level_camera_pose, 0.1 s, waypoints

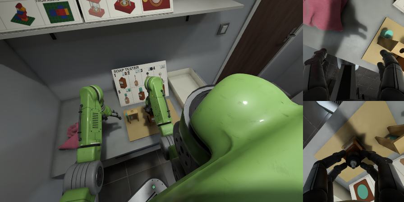R 12 703 463, 0 100 0, -93 0 36, 33, tips 19 -25 146, 18 25 147, -18 25 146, -18 -25 146. L -256 657 350, 0 100 0, 75 0 66, 126, tips 18 74 147, 18 -74 147, -18 -74 147, -18 74 147. Base. Camera 1644, 0 79 62, 100 0 0
R503676366500600500407500536033t500500500i500500500m500500500r500500500 L436664337500600500575500566126t500500500i500500500m500500500r500500500 B500500500

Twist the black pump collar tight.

R503676366500600500412500453034t500501500m500499500 B500499500
